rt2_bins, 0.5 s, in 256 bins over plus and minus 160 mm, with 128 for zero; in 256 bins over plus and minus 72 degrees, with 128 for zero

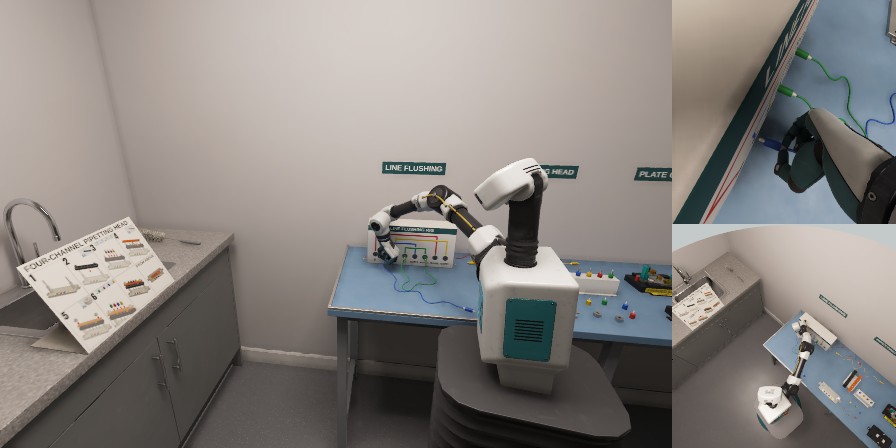R 422 -636 38, 40 -21 -89, -92 -7 -39, 0, tips 18 36 106, 19 54 108, 7 44 67, -10 42 60, -21 40 55. Base. Camera 228 795 746, 27 -90 -34, -96 -28 0

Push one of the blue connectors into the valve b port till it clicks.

0 130 121 128 125 127 126 255 128 128 128 128 128 128 128 128 128 128 128 128 128 128 128 128 128 128
